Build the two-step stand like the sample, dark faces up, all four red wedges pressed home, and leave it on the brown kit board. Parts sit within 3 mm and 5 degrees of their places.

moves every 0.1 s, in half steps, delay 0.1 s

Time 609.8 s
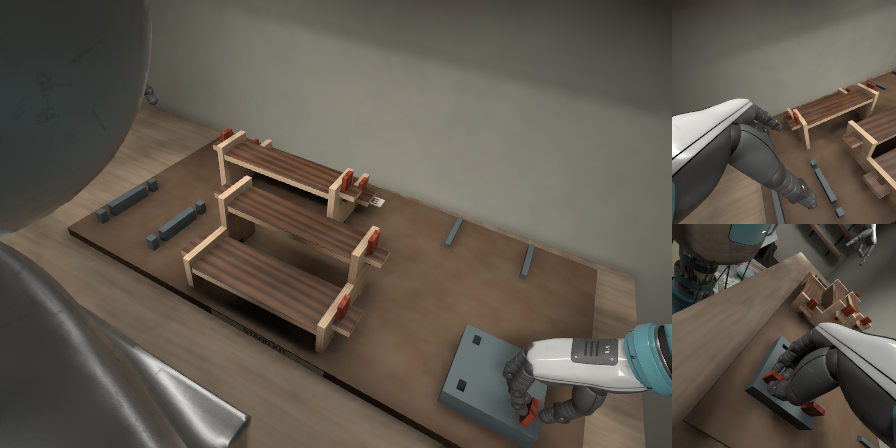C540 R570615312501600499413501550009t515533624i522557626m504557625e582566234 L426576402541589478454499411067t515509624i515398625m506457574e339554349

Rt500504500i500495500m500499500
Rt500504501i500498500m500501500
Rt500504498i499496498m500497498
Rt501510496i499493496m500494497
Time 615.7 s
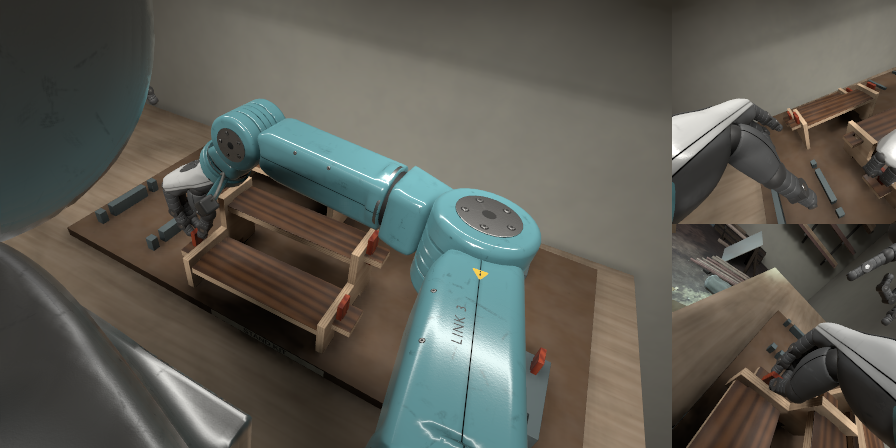C540 R456609374499600503412498548003t515536624i522554625m504554625e537563321 L426576403541589478454499411067t515509624i515398625m506457574e339555349

R502508499
R502504499501500502500
R500502500
hold
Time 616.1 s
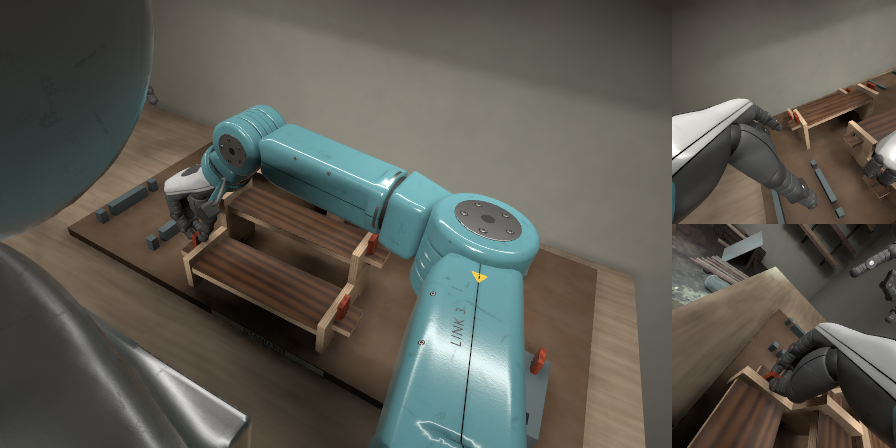C540 R456610374499600503412497548003t515536624i522554625m504554625e537564320 L426576403541589478454499411067t515509624i515398625m506457574e339555349

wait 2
Rt500507498i499495498m501497499
Rt500501500i500499500m500499500
Rt500499500i500501500m500501500
Rt500499500i500502500m500502500
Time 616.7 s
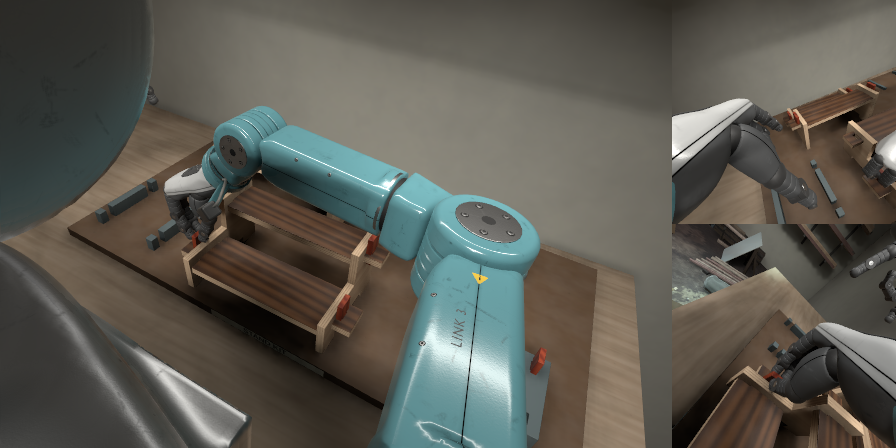C540 R456610374498600503412497548006t515535624i522555625m504555626e537564320 L426576403541589478454499411067t515509624i515398625m506457574e339555349

Rt500498500i500502500m500502500
Rt500497500i500503500m500503500
Rt500491500i500510500m500510500
Rt500489500i500513500m500513500
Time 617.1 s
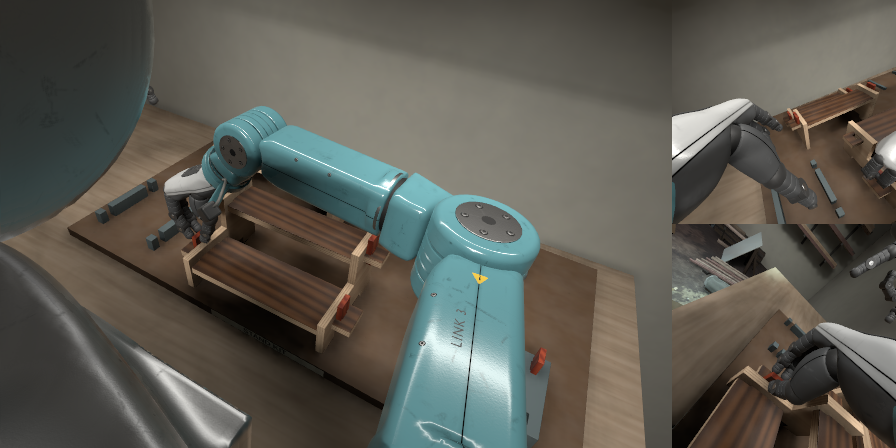C540 R456610374498600503412497548014t515531624i522559625m504560626e537564320 L426576403541589478454499411067t515509624i515398625m506457574e339555349

Rt500493500
hold
Ri499502500
hold
hold
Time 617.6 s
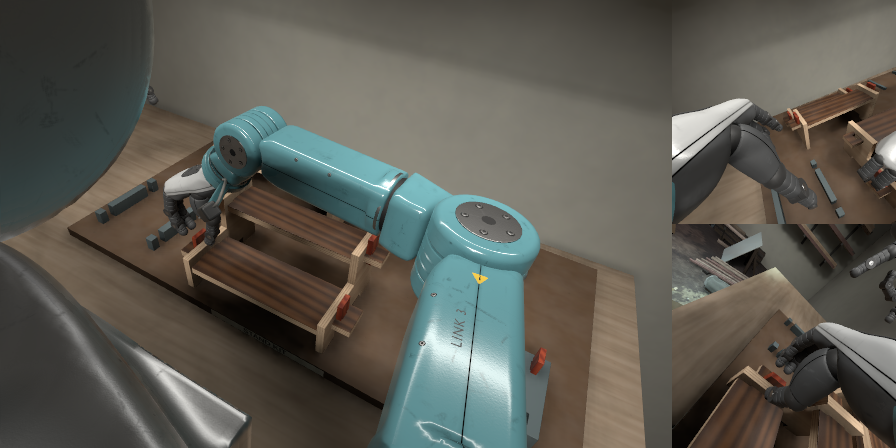C540 R456610374498600503412497548032t515524624i521570625m504570626e537564320 L426576403541589478454499411067t515509624i515398625m506457574e339555349

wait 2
R500496500
R502490499
R504482498
R514476492
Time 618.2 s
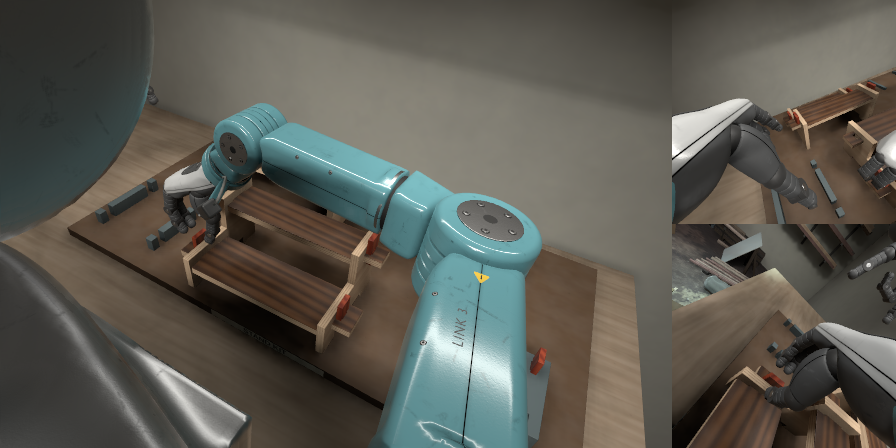C540 R456608373498600503412497548032t515524624i521570625m504570626e537563320 L426576403541589478454499411067t515509624i515398625m506457574e339555349

R532472483
R557474470
R579482457
R599490446e591496439
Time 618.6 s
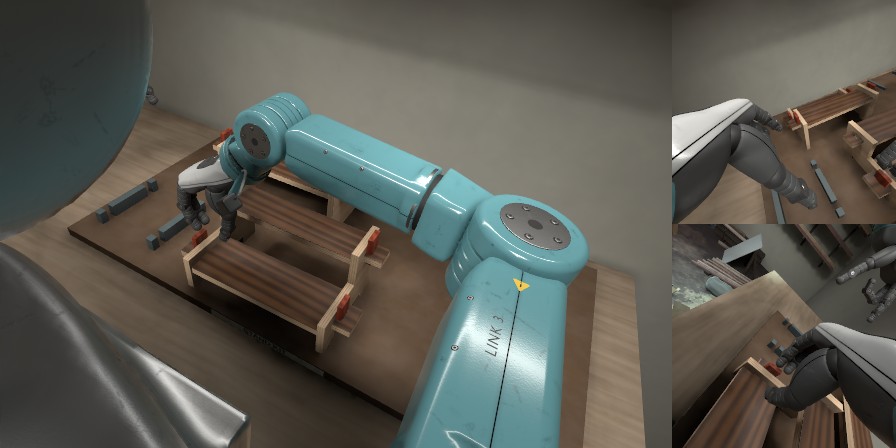C540 R468603367498600504412497548032t515524624i521570625m504570626e549561314 L426576403541589478454499411067t515509624i515398625m506457574e339555349

R609496439e597496423
R614498437499500498500e593500414
R615502434e586504404
R616502436e575506395
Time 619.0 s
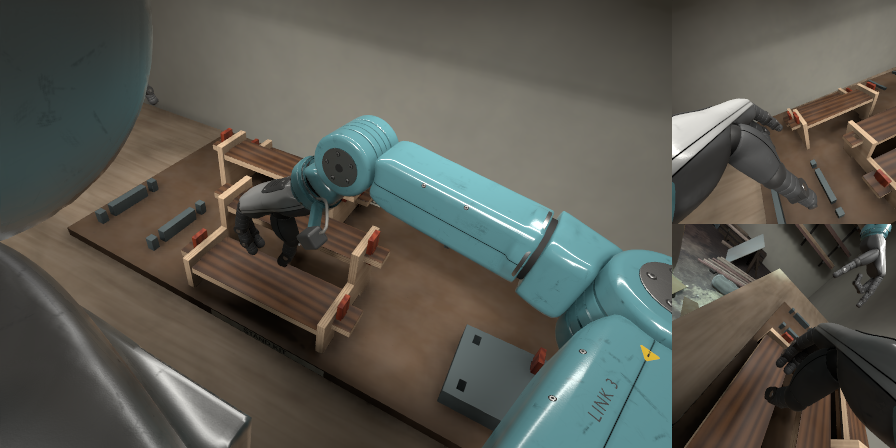C540 R492602354499600504413497548032t515524624i521570625m504570626e569561296 L426576403541589478454499411067t515509624i515398625m506457574e339555349

R618500435e566506389
R620504441e554504387
R620508450
R622510460497500499500
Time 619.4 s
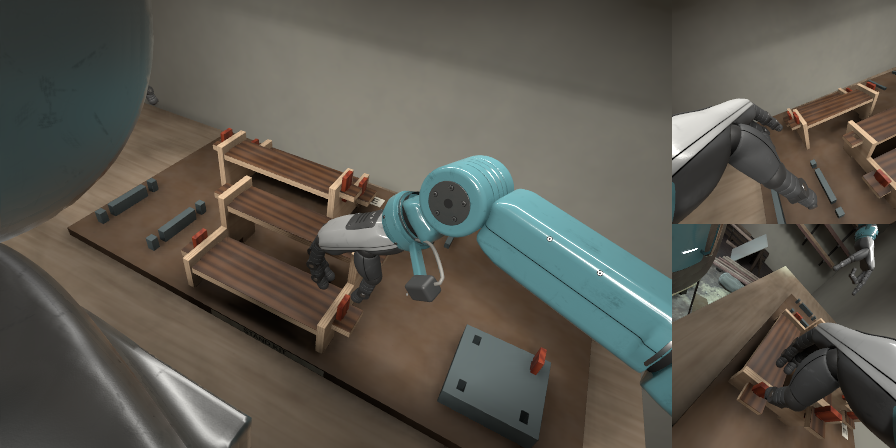C540 R517603341499600504412497548032t515524624i521570625m504570626e581562272 L426576403541589478454499411067t515509624i515398625m506457574e339555349

R626512469
R630516476497500499500
R631518480495502498500
R630518480e503496459
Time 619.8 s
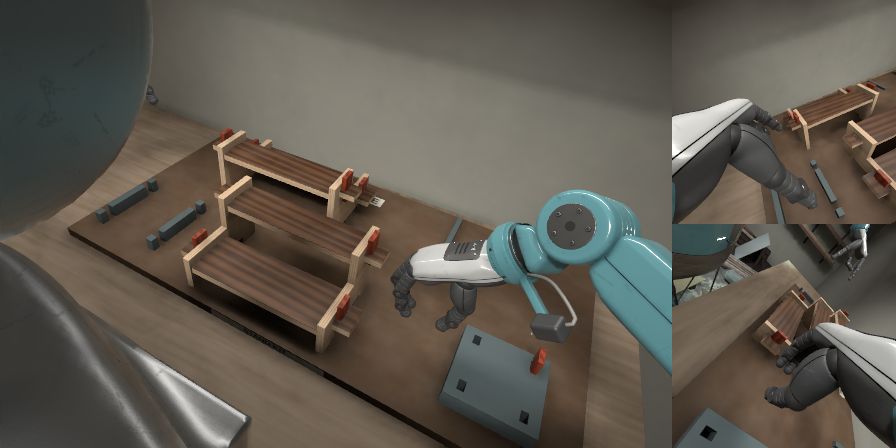C540 R545606335499600502413498549032t515524624i521570625m504570626e584564256 L426576402541589478454499411067t515509624i515398625m506457574e339555349

R629516479e502492471
R621514480498500496500
R605514485
R581512489
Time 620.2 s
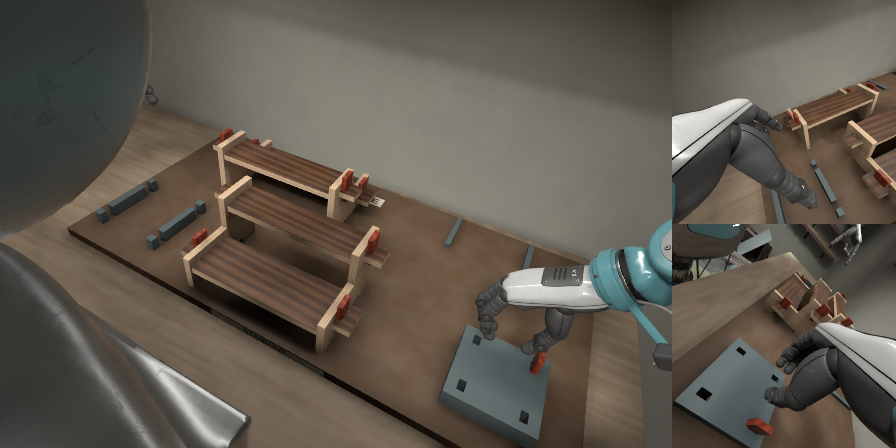C540 R571609331500600501413499549032t515524624i521570625m504570626e584563252 L426576402541589478454499411067t515509624i515398625m506457574e339555349

R554508493
R529504496
R511502499497500499500
R503500501
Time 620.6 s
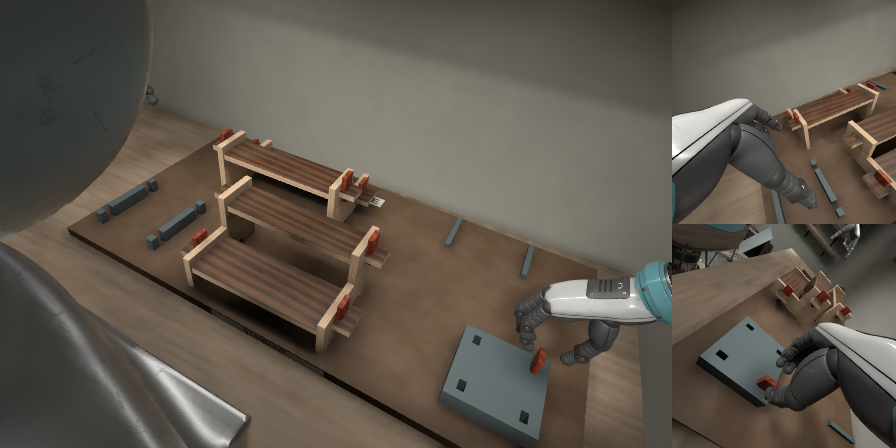C540 R579610330500600500413500549032t515524624i521570625m504570626e584563253 L426576402541589478454499411067t515509624i515398625m506457574e339555349

hold
hold
R500510500501500497500t500505500i500495500m500494500
R500520500
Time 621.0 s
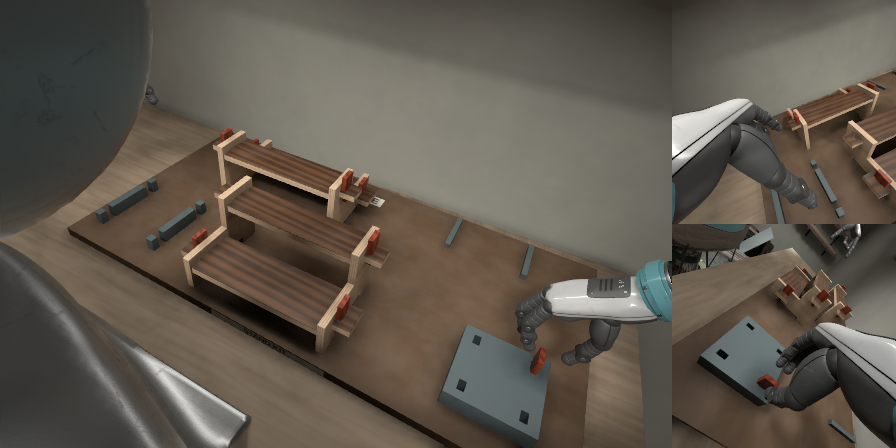C540 R579611330501600500413501549030t515524624i521569625m504569626e584564253 L426576402541589478454499411067t515509624i515398625m506457574e339554349

R498526501i500495500m500494499
R499524503t500504500i500495500m500494499
R500514500499500498500i500495500m500494500
R500504500t500503500i500495500
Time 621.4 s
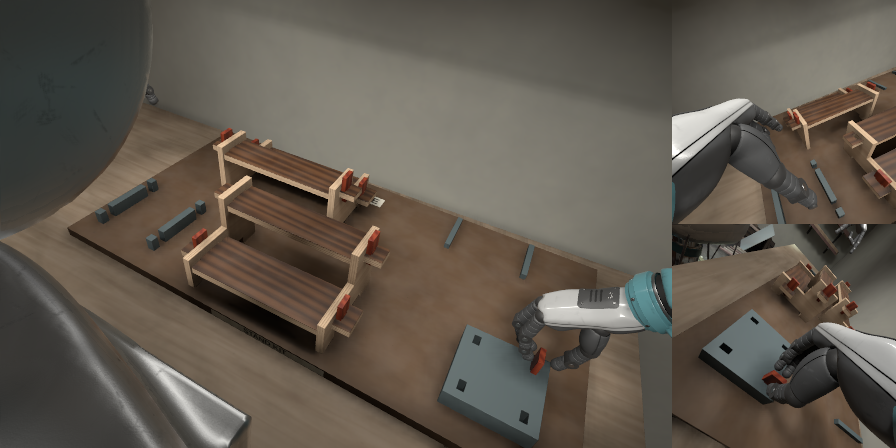C540 R579616330502600500413501549017t515530624i521562625m504561625e584565253 L426576403541589478454499411067t515509624i515398625m506457574e339555349

Rt500504500i500495500m500495500
Rt500504500i500495500m500495500
Rt500504500i500494500m500495500
Rt500504500i500494500m500499500
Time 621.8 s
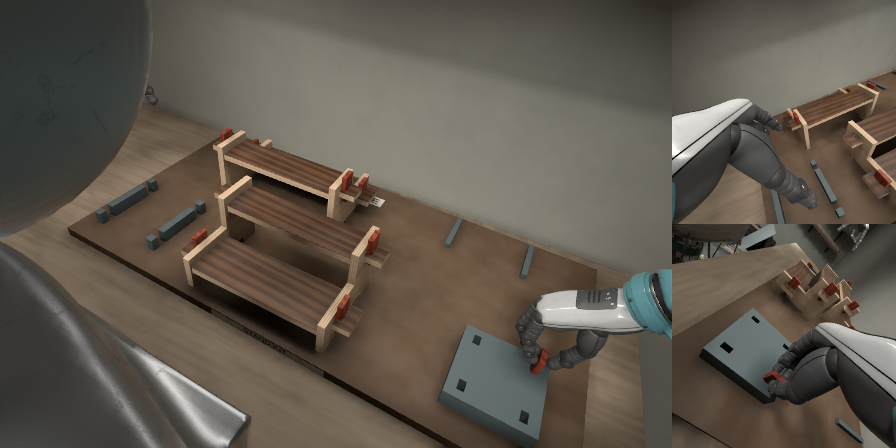C540 R579616330502600500413502549007t515534624i521556626m504556626e584565253 L426576403541589478454499411067t515509624i515398625m506457574e339554349

Rt500504500i500494499
Rt500503499i500497499m500497499
Rt501509497i500494497m501495498
Rt502514494i499490495m501493497
Rt502515494
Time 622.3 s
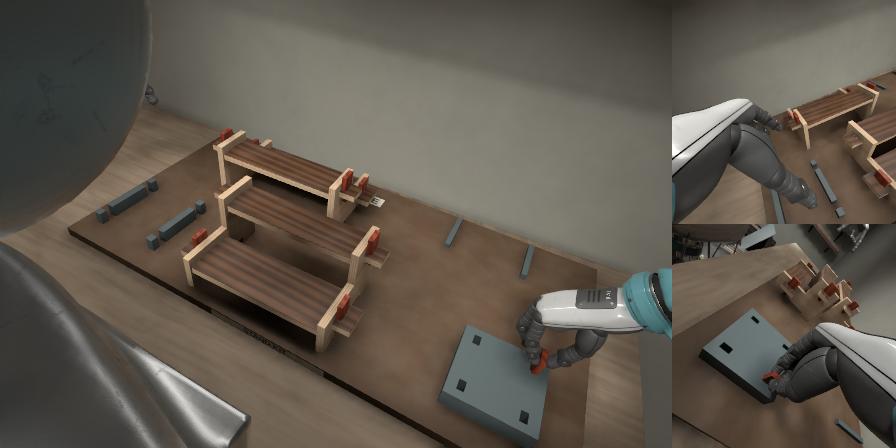C540 R579616330502600500413502549004t515536624i521554625m504555625e584565253 L426576403541589478454499411067t515509624i515398625m506457574e339555349

Ri499489496m500493497
Rt501515495
hold
hold
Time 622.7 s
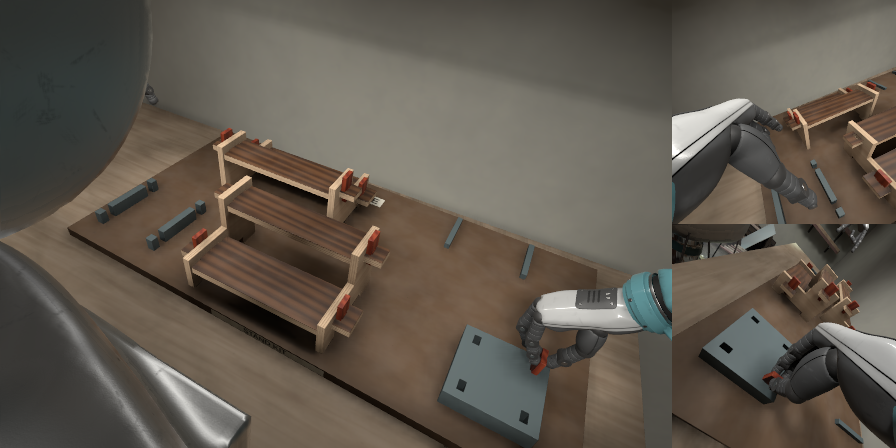C540 R579616330502600500413502549003t515536624i521554625m504554625e584565253 L426576403541589478454499411067t515509624i515398625m506457574e339554349

hold
R502494499
R502486499
R498472501
R491460504
R475444513
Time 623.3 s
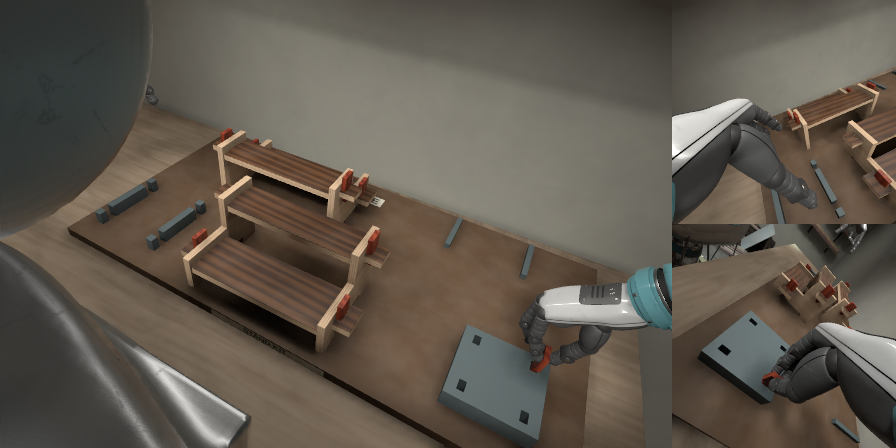C540 R579611330502600500413502549003t515536624i521553625m504554625e584564253 L426576402541589478454499411067t515509624i515398625m506457574e339554349

R458432524e501474517
R439422535
R424414541
R413414546
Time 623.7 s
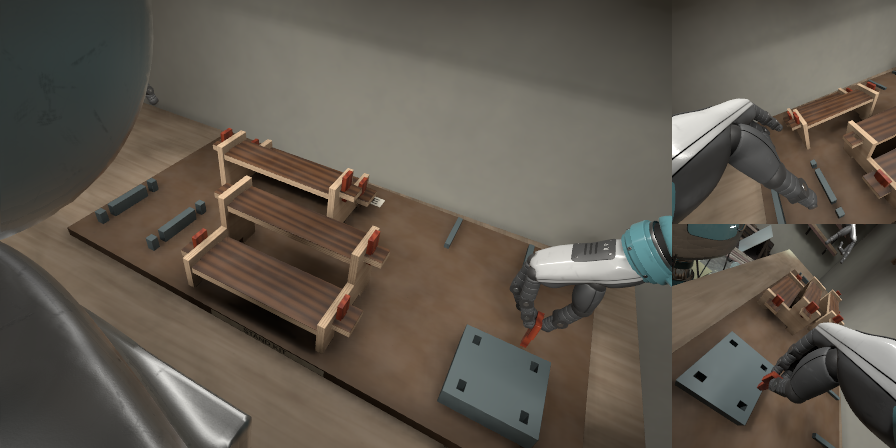C540 R568596336502600500413502549003t515536624i521553625m504554625e584558259 L426576402541589478454499411067t515509624i515398625m506457574e339555349

R410420548
R403434553e485468564
R396452556e480468571
R391472561e473478576
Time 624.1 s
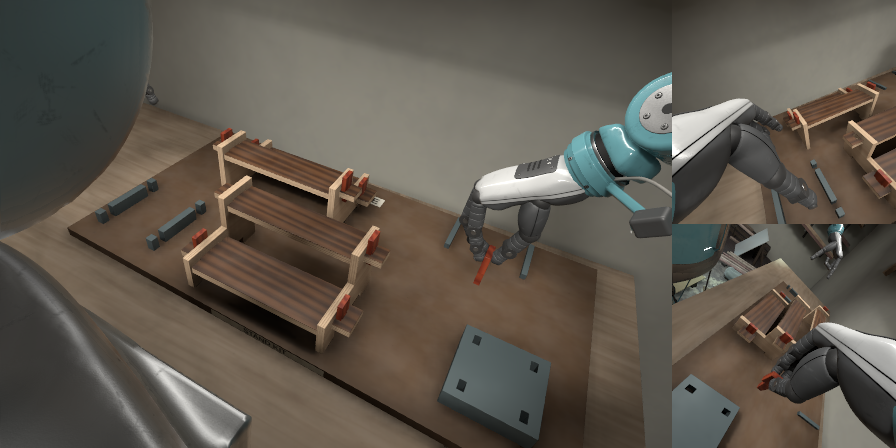C540 R548580347503600500413502549003t515536624i521553625m504554625e580551274 L426576402541589478454499411067t515509624i515398625m506457574e339555349

R386488563500500500500e465482582
R384494564
R382498565500498500500
R380502566
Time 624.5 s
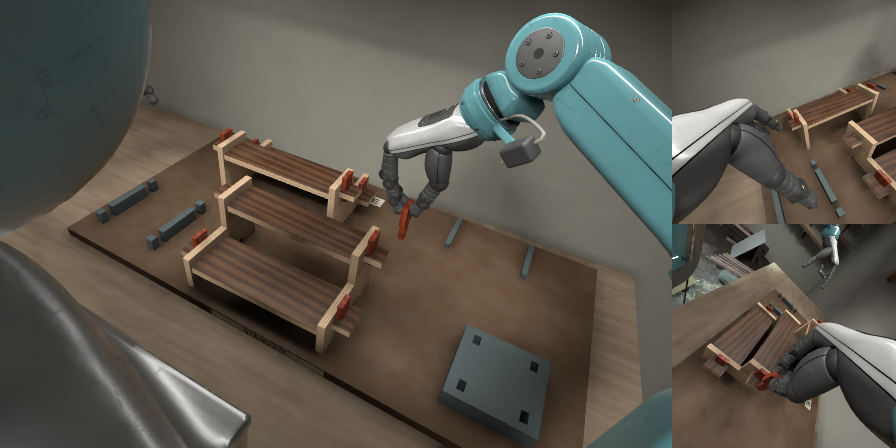C540 R523577360503600499413503549003t515536624i521553625m504554625e571548293 L426576402541589478454499411067t515509624i515398625m506457574e339554349

R380500566e429482585
R382500565500500500500e421480578
R382500565e410486576
R382500565502498499500e397490573
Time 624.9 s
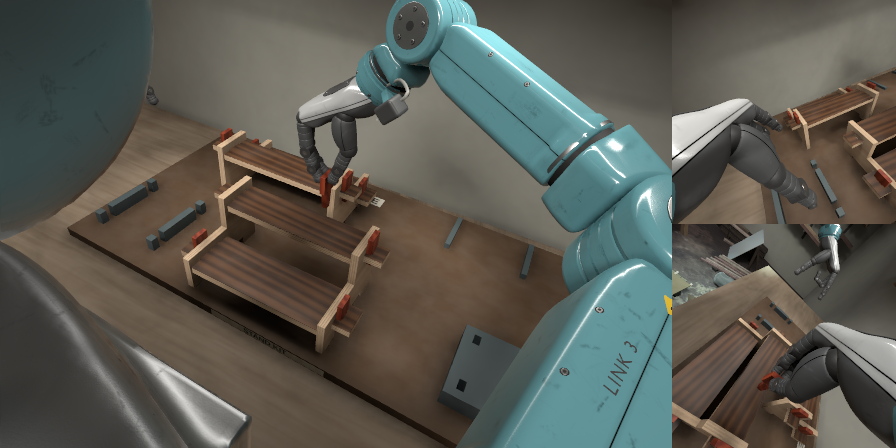C540 R497577375503600498412504548003t515536624i521553625m504554625e553545311 L426576403541589478454499411067t515509624i515398625m506457574e339555349

R386502563e390488563
R396510556500500500500e393486549
R412516549500500500500e401488534
R438522537
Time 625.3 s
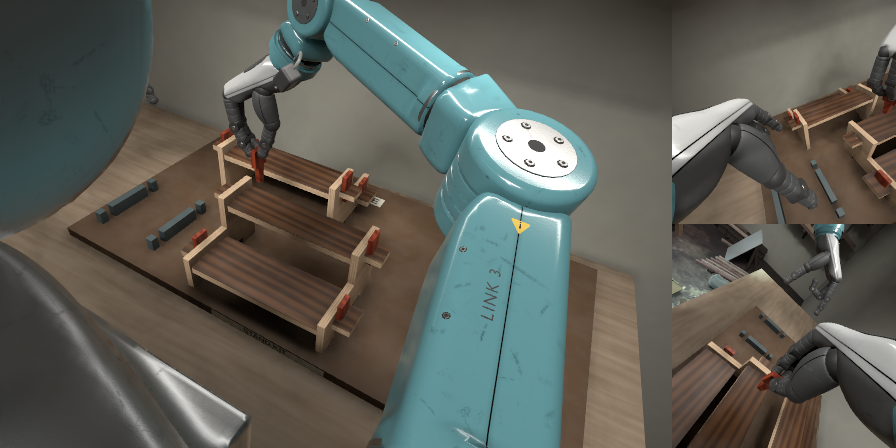C540 R473579387504600497412505547003t515536624i521553625m504554625e529542322 L426576403541589478454499411067t515509624i515398625m506457574e339555349

R459526525
R478524514502500499500
R488516508
R497508503
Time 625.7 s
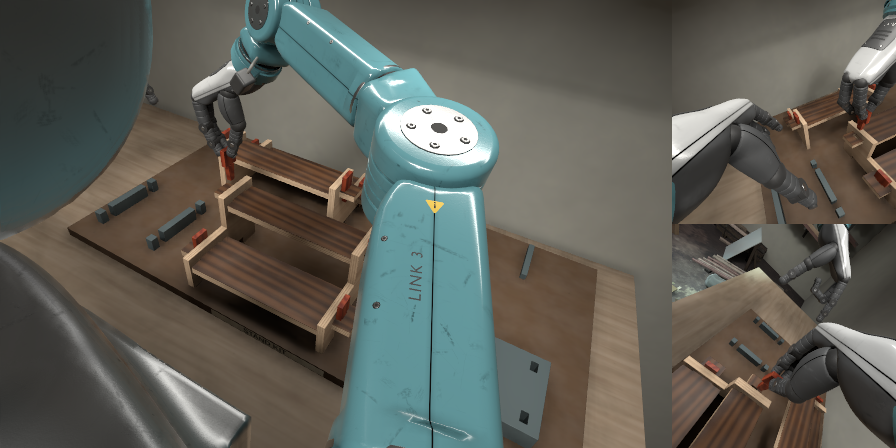C540 R465584392505600497412505547003t515536624i521553625m504554625e521544324 L426576403541589478454499411067t515509624i515398625m506457574e339555349

hold
Rt503515495m500495498
R500500500
hold
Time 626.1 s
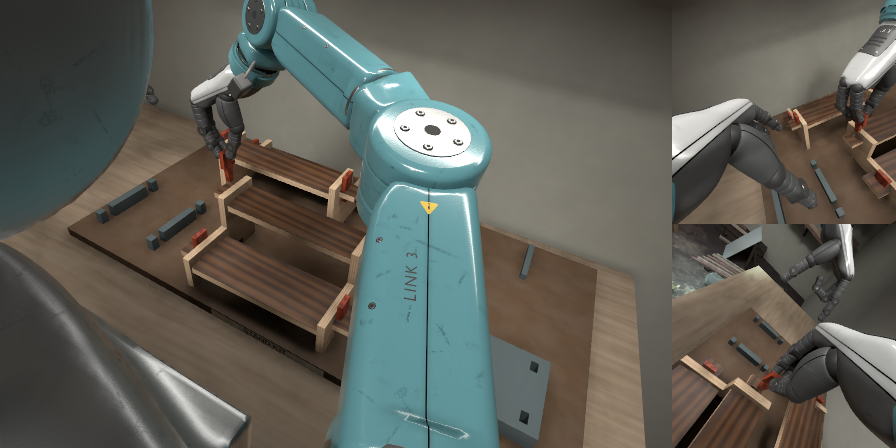C540 R465584392505600498412505547003t515536624i521554625m504554625e522545324 L426576403541589478454499411067t515509624i515398625m506457574e339555349

R500502500
R500504500
R497508499502500499500
R497510499
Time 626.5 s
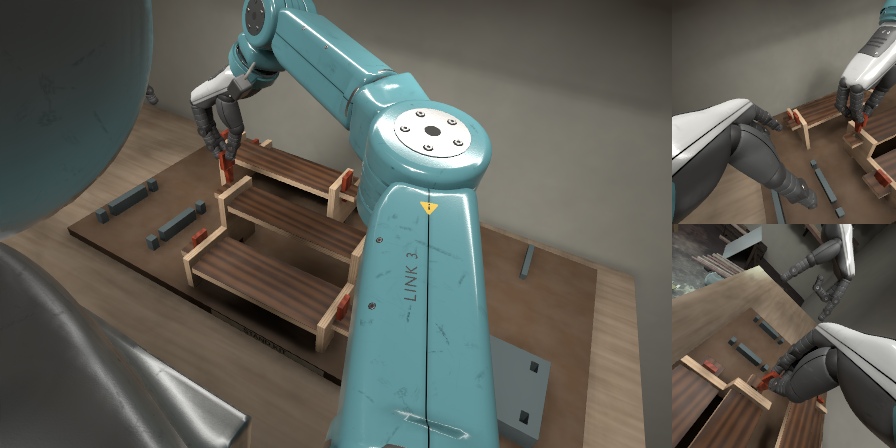C540 R465585392505600498412505547003t516536624i521554626m503554626e522545324 L426576403541589478454499411067t515509624i515398625m506457574e339555349

R499510498501502497500
R500510500
R502510499
R504510498
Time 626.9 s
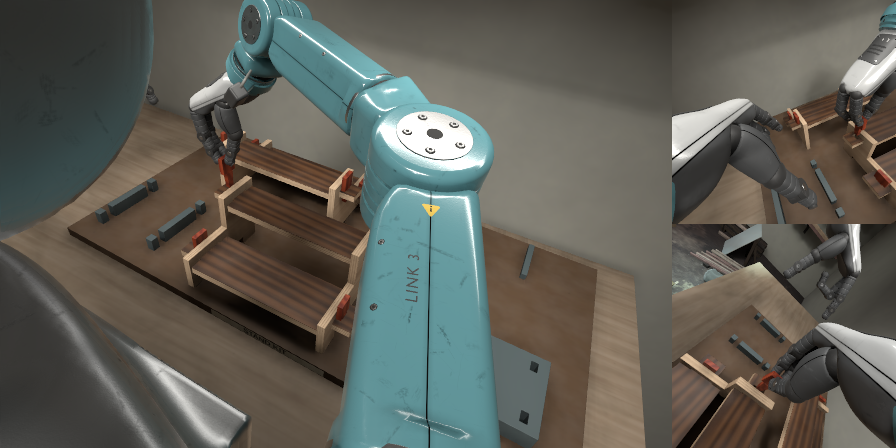C540 R464587392506600499412506548003t516536624i521554626m503554626e522546324 L426576402541589478454499411067t515509624i515398625m506457574e339555349

R504510498
R502510499
R502510499
R502510499501500502500
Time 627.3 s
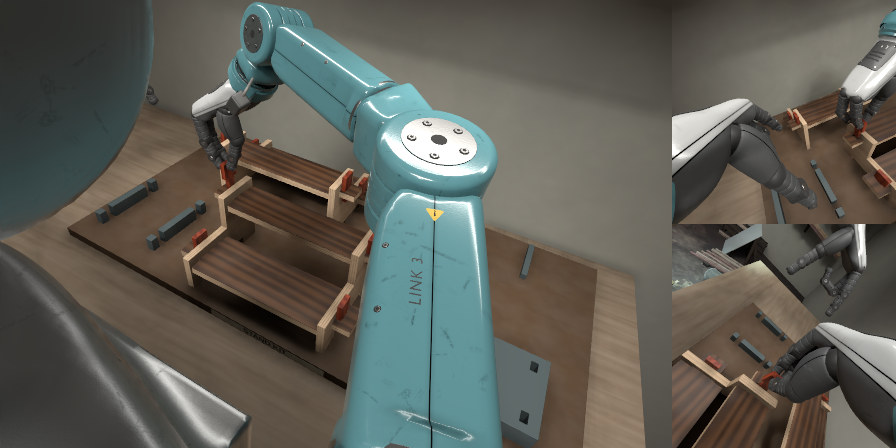C540 R465589392506600499412506548003t516536624i521554626m503554626e524547324 L426576403541589478454499411067t515509624i515398625m506457574e339555349

R502512499t501515495
R500512500
R500512500501500502500
R500510500502500504500
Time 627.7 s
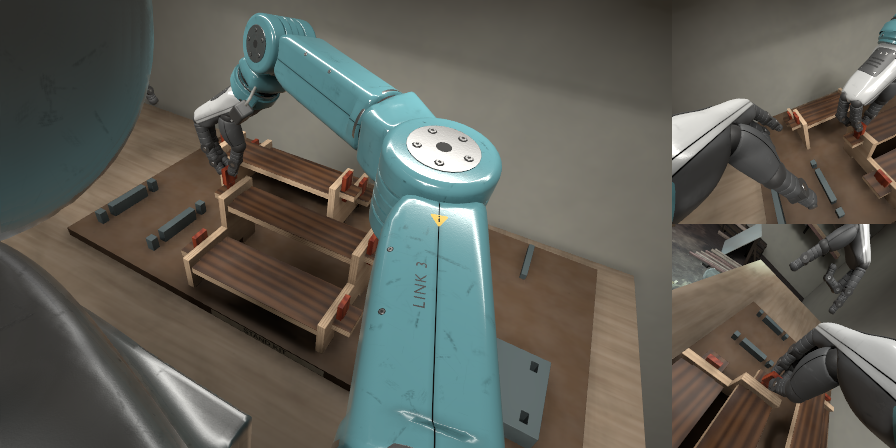C540 R465592392505600499412505548003t515536624i521554626m503554626e525549324 L426576403541589478454499411067t515509624i515398625m506457574e339555349

R502510499
R502510499501500502500
R502512499501500502500
R500512500501500502500
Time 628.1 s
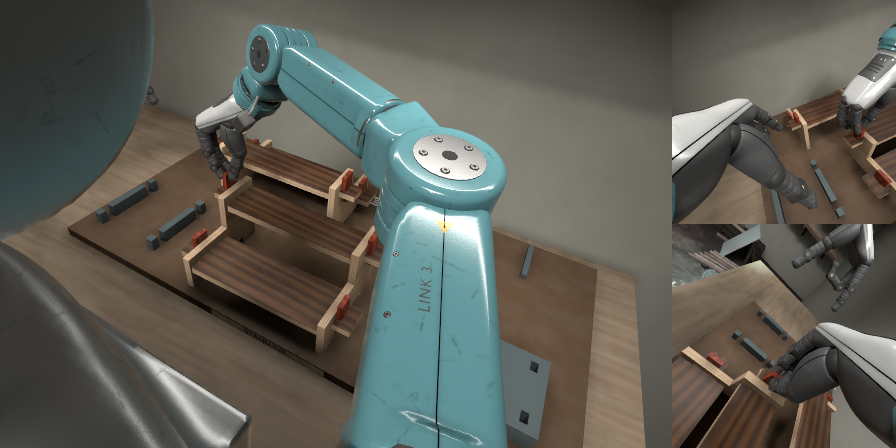C540 R465594392503600500412503548003t515536624i521554626m503554626e527551324 L426576403541589478454499411067t515509624i515398625m506457574e339555349

R500508500
R500506500
hold
hold
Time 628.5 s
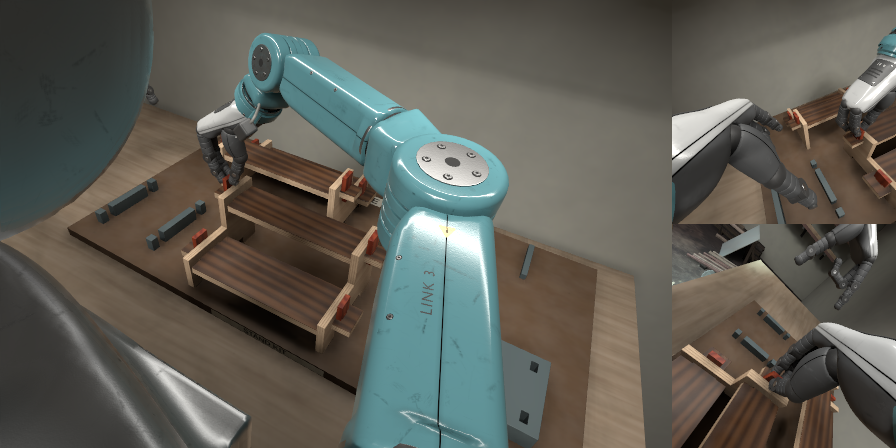C540 R465596392502600501412502548003t515536624i521554626m503554626e527551324 L426576402541589478454499411067t515509624i515398625m506457574e339555349

hold
Rt500508498i500495498m501497499
Rt501500500i500499500m500499500
Rt500499500i500501500m500501500
Rt500499500i500502500m500502500
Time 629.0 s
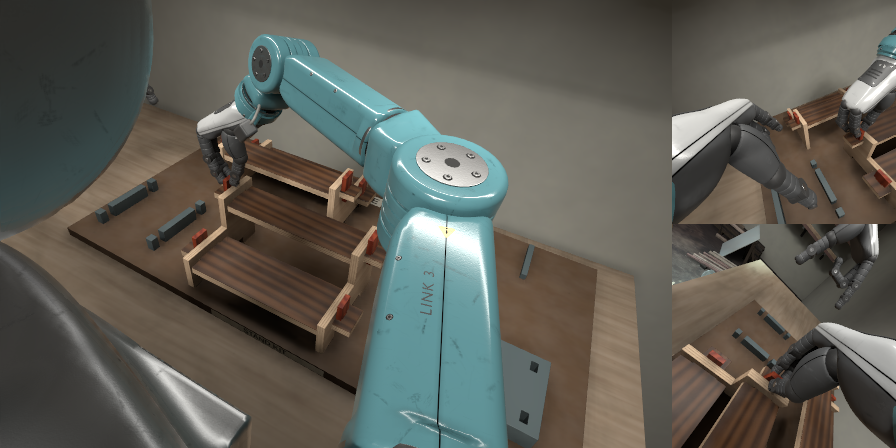C540 R465596392502600501412502548006t516534624i521555626m504555626e527551324 L426576403541589478454499411067t515509624i515398625m506457574e339555349

Rt500498500i500502500m500503500
Rt500498500i500503500m500503500
Rt500495500i500507500m500507500
Rt500497500
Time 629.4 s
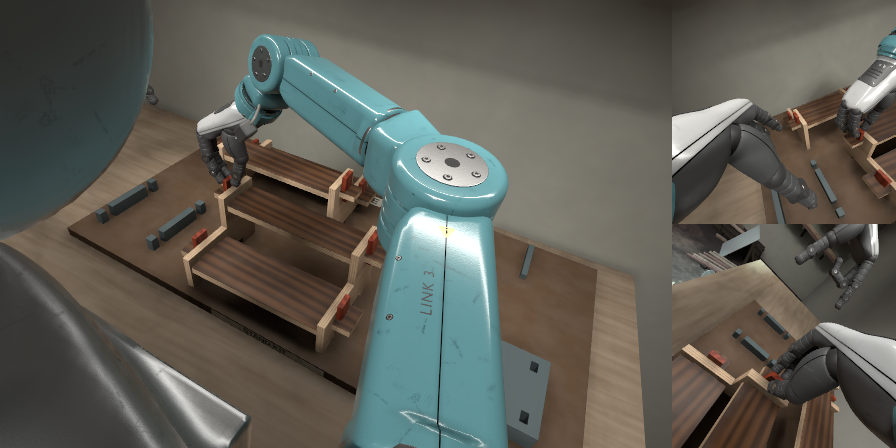C540 R465596392502600501412502548012t515531624i521558626m504559626e527551324 L426576403541589478454499411067t515509624i515398625m506457574e339555349

Rt500499500
Rt500501500m500501499
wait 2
R502496499501498502500
R502490499
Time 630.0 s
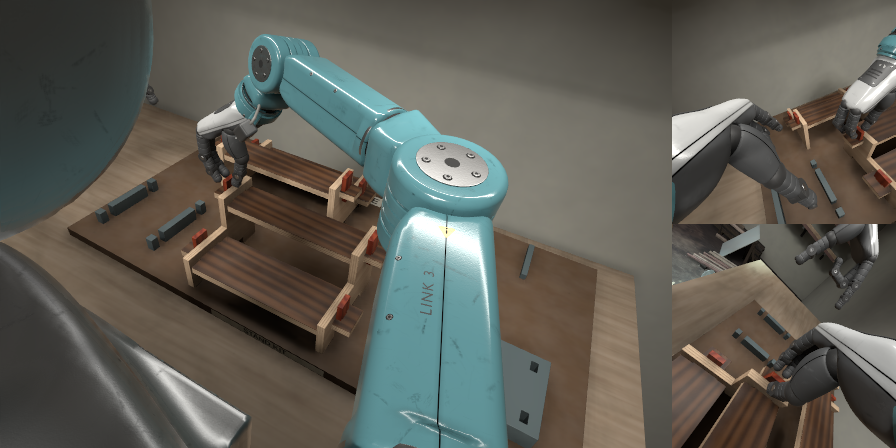C540 R465596392502600501412502548017t515531624i521563626m504563625e527552324 L426576403541589478454499411067t515509624i515398625m506457574e339555349

R504486498499498503500
R504486498497496503500
R504488498
hold
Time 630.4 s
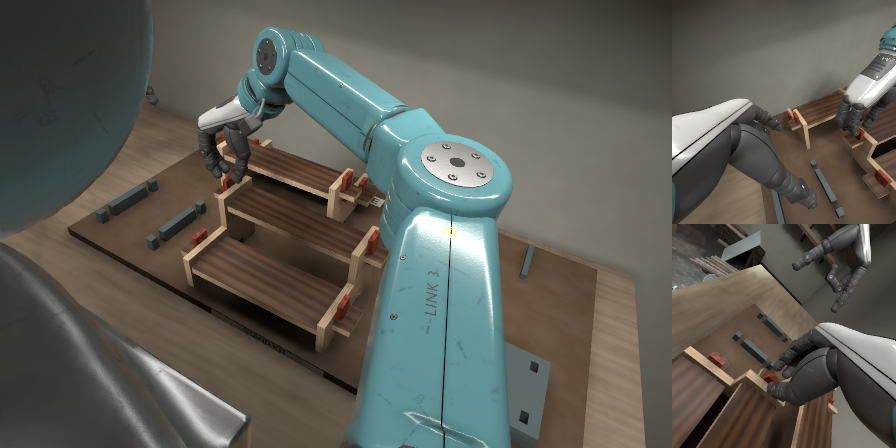C540 R466593391500600500411500546017t515531624i521563626m504563625e528551324 L426576402541589478454499411067t515509624i515398625m506457574e339555349

R500498500501500502500
hold
R500502500500500500500
hold
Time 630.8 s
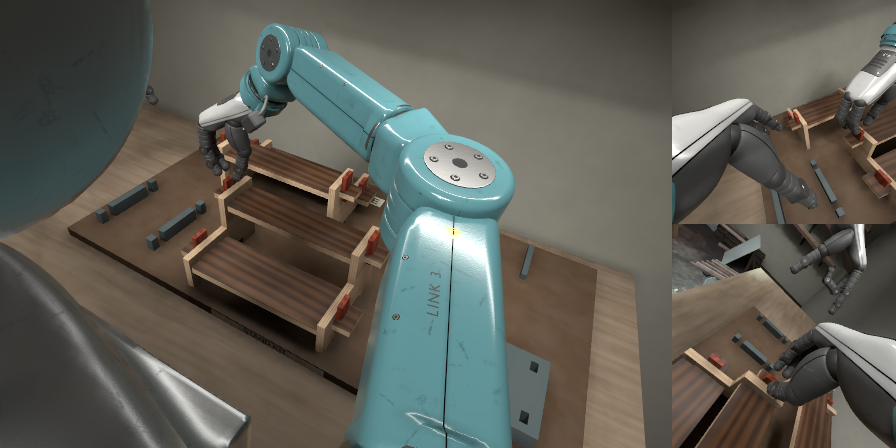C540 R466593391499600500411499546017t515531624i521563626m504563625e528551324 L426576403541589478454499411067t515509624i515398625m506457574e339555349

hold
Re500492500
hold
R500500500
hold
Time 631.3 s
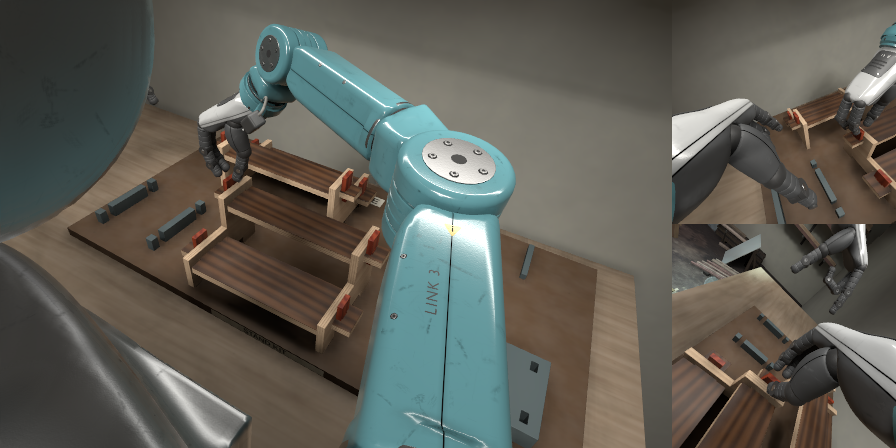C540 R466593391500600500411500546017t515531624i521563626m504563625e528550324 L426576403541589478454499411067t515509624i515398625m506457574e339555349

hold
Rt500503500i500496499m500498500
Rt500505500i500493499m500496500
Rt500505500i500494500m500496500
Rt500505500i500496500m500495500
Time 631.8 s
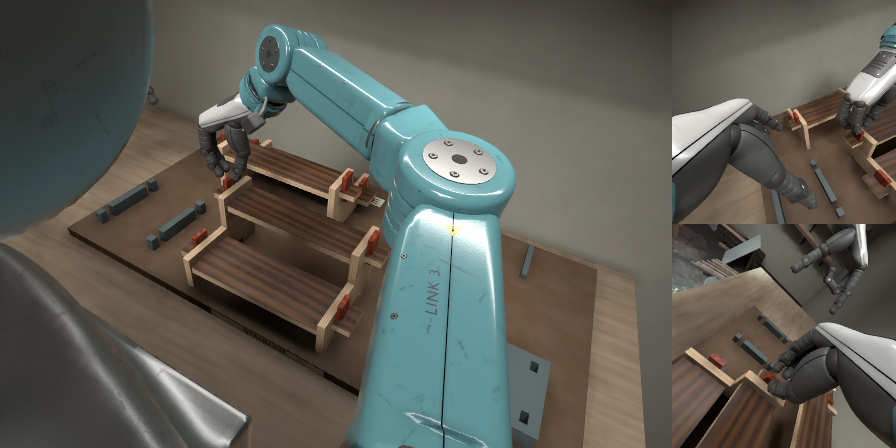C540 R466593391499600500411500546009t515535624i521557625m504559625e528550324 L426576403541589478454499411067t515509624i515398625m506457574e339555349

Rt500504500i500495500m500495500
Rt500504500i500495500m500495500
Rt500504500i500495500m500495500
Rt500505500m500496500
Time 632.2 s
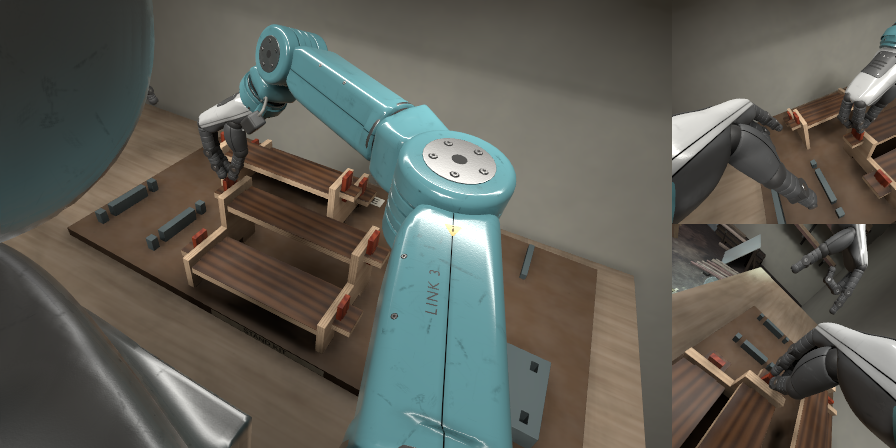C540 R466593391499600500411500546000t516539624i522552626m504553625e528550324 L426576403541589478454499411067t515509624i515398625m506457574e339555349

Rt500504499i499496499m501499500
Rt502518492i498487494m501494497
R500504500t502524489i498483492m501492496
R500508500t502515494i499489495m500496498
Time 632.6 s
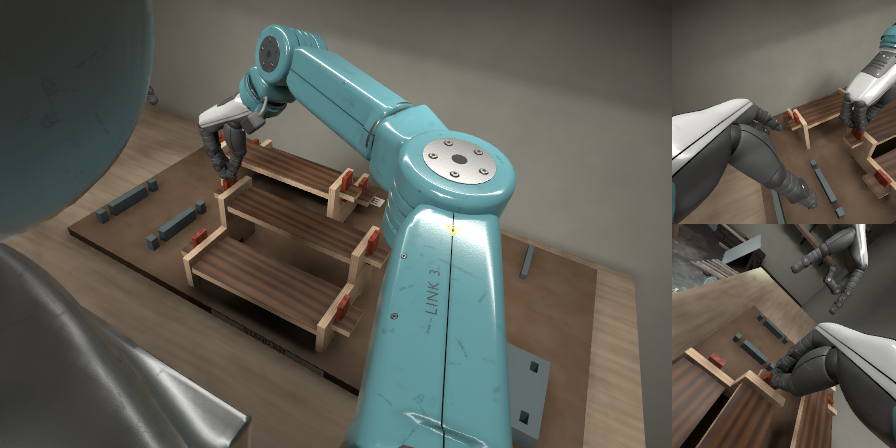C540 R466593391499600500411500546000t514544623i520551625m504549624e528550324 L426576402541589478454499411067t515509624i515398625m506457574e339555349

R500512500t501505498i500495498m499500500
R501518502499500498500t501500500i501498500m500502501
R501524502t502508497i500494498m500499500
R503526501t504525488i499484492m501495498
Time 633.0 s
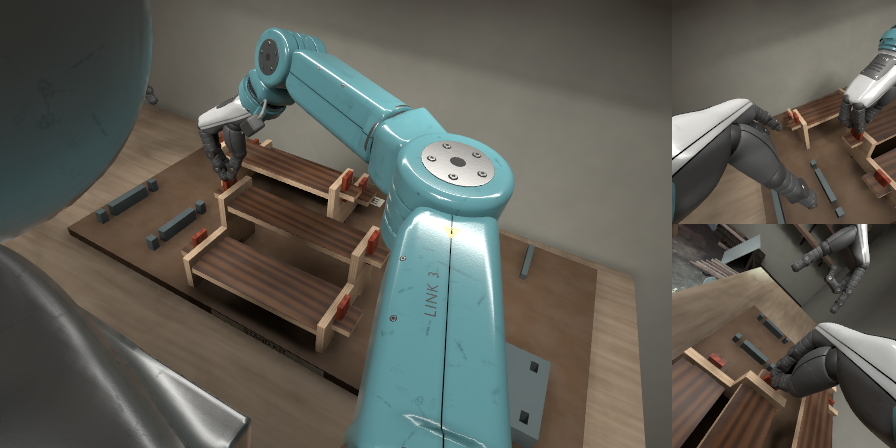C540 R466594392499600501411499546000t514541624i521549625m504548623e528551324 L426576402541589478454499411067t515509624i515398625m506457574e339555349

R502526499t506539477i497475485m501490495
Rt508541475i498474484m501490495
R504526500i498473484
hold
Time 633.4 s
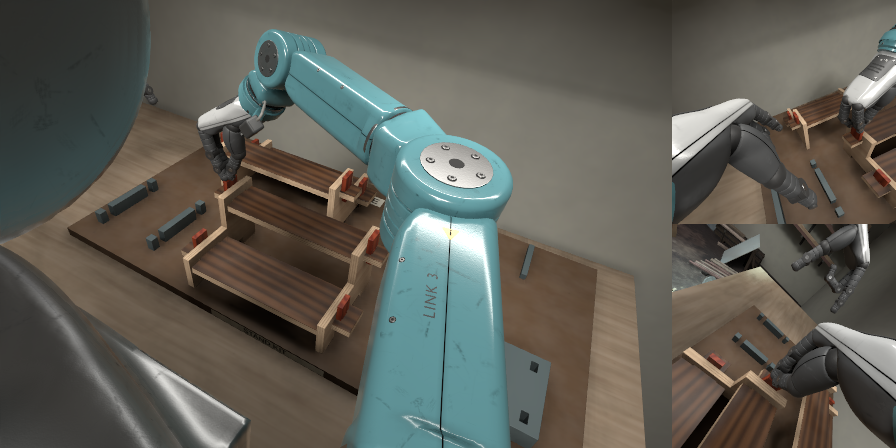C540 R465594392499600501411499546000t514543623i521548625m503545622e528551324 L426576402541589478454499411067t515509624i515398625m506457574e339555349

Ri497473484
hold
R504518498
R503510497
R498500490
R491490476
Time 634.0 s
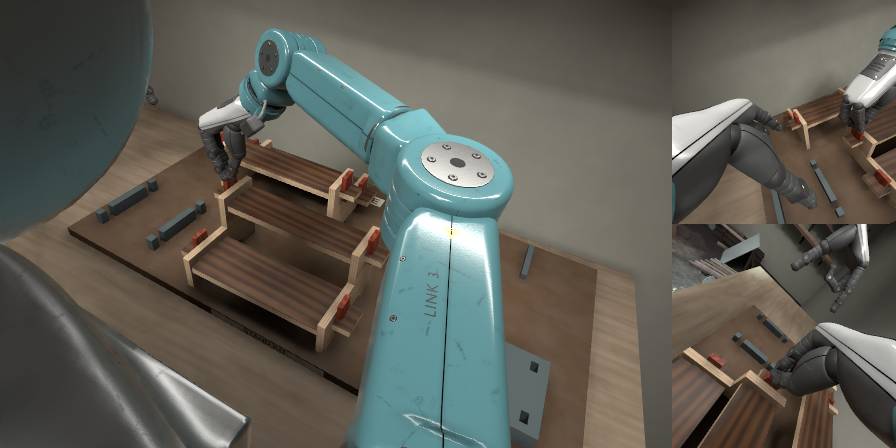C540 R466594391500600500411500546000t514545623i521549625m503545622e528551324 L426576403541589478454499411067t515509624i515398625m506457574e339555349

R476496452
R465510433t504515493i498488494m501498499e534486487
R464528431t504515494i498489495e528492489
R471538441498500501500t504517493i498487494m501497499e521502493
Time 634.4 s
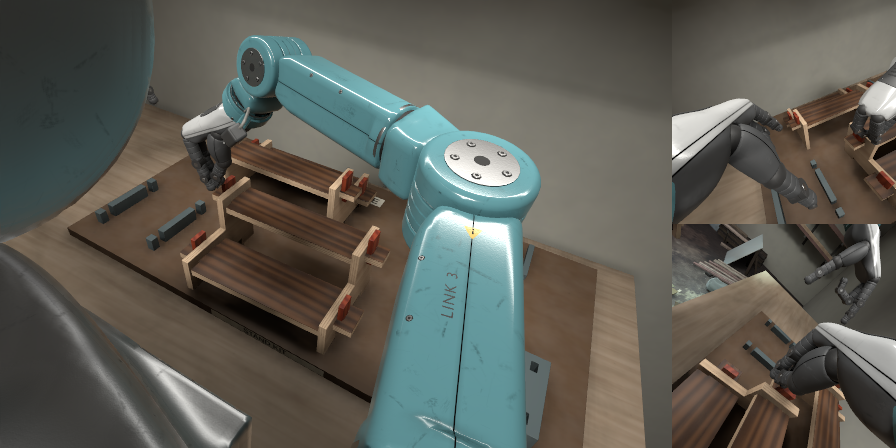C540 R460595380500600500411500546000t513547622i521550625m503547623e534548321 L426576402541589478454499411067t515509624i515398625m506457574e339555349

R481548463t505524489i499481491m501494497e512516497
R491552484e504522500
R498546495t505521490i501483492m501495497
R499536498t504511495i500488495m501498499
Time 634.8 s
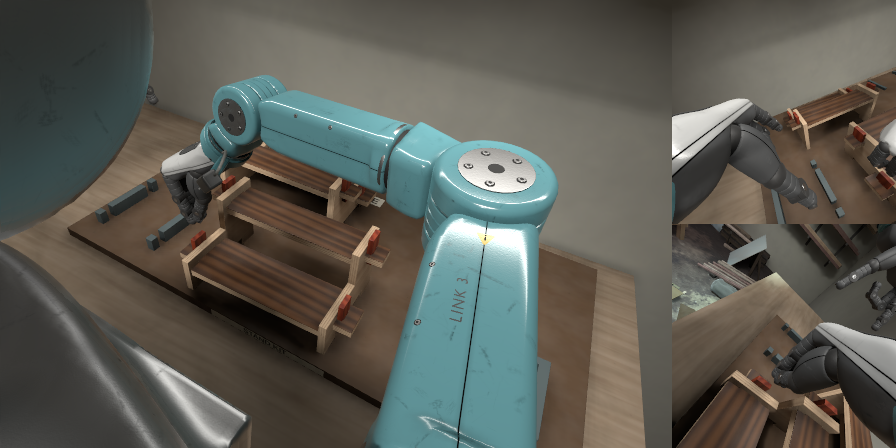C540 R457605373500600499411500546000t513548623i521551626m503547624e536552321 L426576402541589478454499411067t515509624i515398625m506457574e339555349

R500524500t502508496i499492497m501499500
R500520500
R503522501t502507497i498493497
R502526499t502509496i497492496e500522500
